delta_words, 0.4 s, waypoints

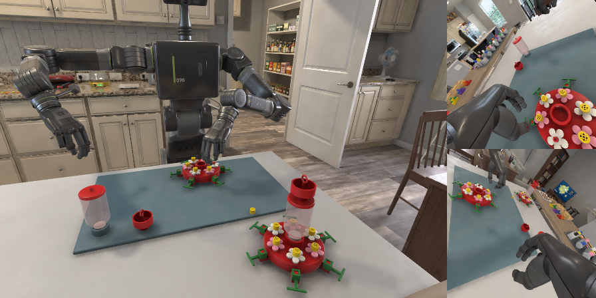R -434 297 651, 0 100 1, 89 0 -46, 24, tips 15 27 125, 23 66 125, 6 67 125, -10 40 66, -22 39 60. L -32 356 743, -1 100 -2, 51 2 86, 26, tips 15 -27 125, 24 -67 125, 6 -68 125, -10 -40 66, -21 -39 59. Base. Camera 462, 1 39 92, 100 -2 0

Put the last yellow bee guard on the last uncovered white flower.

R right 1 down 1 near 1 tipaway 0 open 1t500500500i501500500m500500500r500500500l500500499 L right 94 down 19 near 123 tipaway 1 open 1t500500500i500500500m500500500r500500500l500500500 B500500500
